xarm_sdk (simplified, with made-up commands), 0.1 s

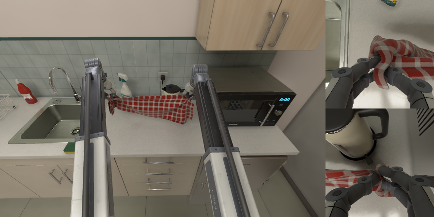R 806 -33 248, 43 8 -90, 17 -98 -1, 0, tips 0 -8 144, 12 6 146, -12 6 145. L 719 461 254, 31 5 -95, 17 -98 0, 0, tips 0 11 147, 12 -6 148, -12 -6 147. Camera 47 15 763, 76 13 -63, 16 -99 0
right.set_servo_cartesian([806.1, -33.0, 247.9, -179.5, -25.8, 9.8])
right.set_gripper_position(0)
right.move_thumb(0.0, -8.4, 144.4)
right.move_index(11.5, 6.0, 145.6)
right.move_middle(-11.5, 5.6, 145.4)
left.set_servo_cartesian([719.5, 460.6, 253.8, 179.8, -18.2, 10.1])
left.set_gripper_position(0)
left.move_thumb(0.0, 10.5, 147.1)
left.move_index(11.5, -6.4, 147.8)
left.move_middle(-11.5, -6.0, 147.1)

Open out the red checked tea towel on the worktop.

right.set_servo_cartesian([815.3, -33.8, 236.0, -180.0, -27.2, 9.6])
right.move_thumb(0.0, 2.3, 139.3)
right.move_index(11.5, -0.6, 142.2)
right.move_middle(-11.5, -0.3, 142.8)
left.set_servo_cartesian([727.4, 461.4, 240.7, 179.5, -19.3, 13.0])
left.move_thumb(0.0, -7.1, 139.0)
left.move_index(11.5, 6.3, 142.0)
left.move_middle(-11.5, 4.9, 142.0)
